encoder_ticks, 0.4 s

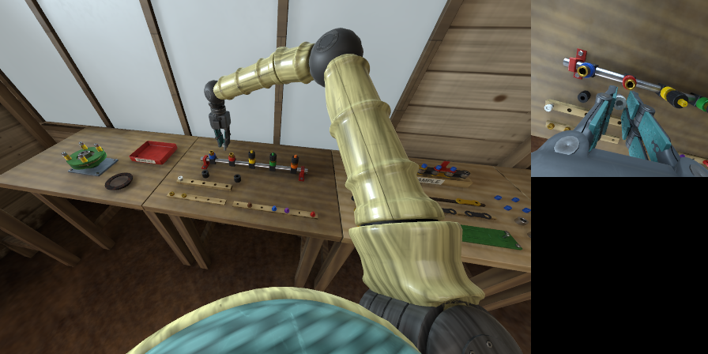R joints 118 19 43 72 130 67 67, 916 -138 174, 0 1 -100, -55 -84 -1, 19. Torso joints 662. Head -22 43. Camera 127 -33 666, 67 -28 -69, -38 -93 0
3389,2264,2535,2872,3523,2810,2810,19,662,1795,2540

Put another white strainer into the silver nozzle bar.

3378,2281,2527,2867,3512,2803,2791,14,663,1795,2540
